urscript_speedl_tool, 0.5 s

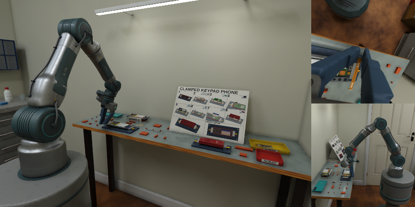R -334 359 1053, -30 95 -5, -88 -26 41, 10. Base. Camera 405, 0 22 98, 100 -1 0

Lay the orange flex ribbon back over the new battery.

speedl(in_tool([-0.004, -0.034, -0.013, 0.08, 0.11, -0.31]), a=5)
rq_move(232)
set_base([0.000, 0.000, 0.000])
